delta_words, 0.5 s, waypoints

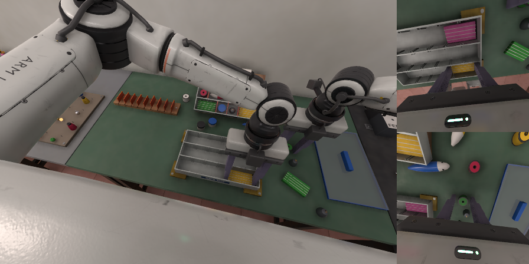R 296 470 246, 0 100 0, 98 0 -22, 46. L 125 463 145, -4 98 -20, 97 0 -22, 70. Base. Camera 484, 0 84 55, 100 0 0

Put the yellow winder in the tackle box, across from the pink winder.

R right 0 tipaway 1 close 19 L right 0 tipaway 0 open 3 B500500500
